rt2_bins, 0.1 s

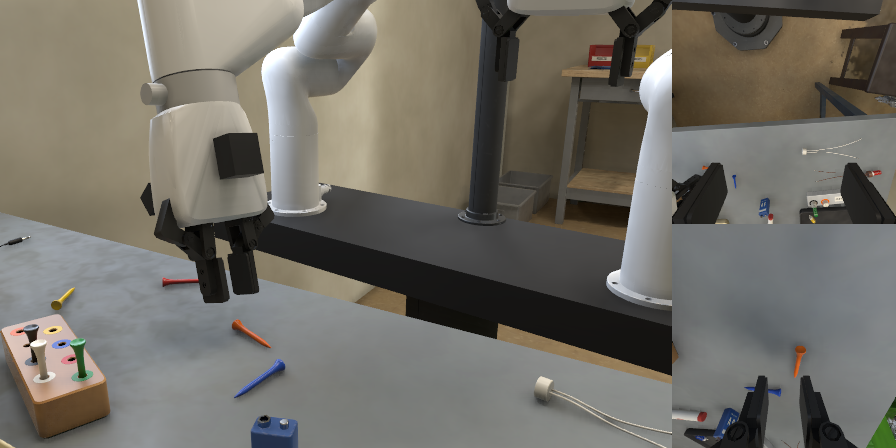R 573 48 66, 12 31 -94, -99 6 -11, 27. L 351 259 244, 0 0 -100, -5 100 0, 89. Camera 905 435 273, -75 -59 -31, -62 79 0

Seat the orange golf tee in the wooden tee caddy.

0 125 127 124 132 133 124 178 128 128 128 128 128 128 0
